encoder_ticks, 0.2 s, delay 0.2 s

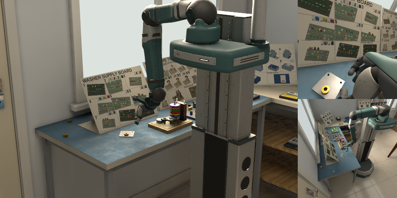R joints 99 91 101 -56 40, 17 -456 851, 34 -29 -90, -64 -77 0, 21, tips 17 22 106, 17 72 107, 6 44 74. Torso joints 943. Base. Camera 1310 1121 1625, -63 -72 -31, -75 66 -1
3180,3079,3194,1414,2498,21,17,22,106,17,72,107,6,44,74,943,0,0,2048

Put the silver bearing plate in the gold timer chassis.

3153,3116,3135,1434,2505,16,17,25,106,17,69,107,7,44,74,943,0,0,2048
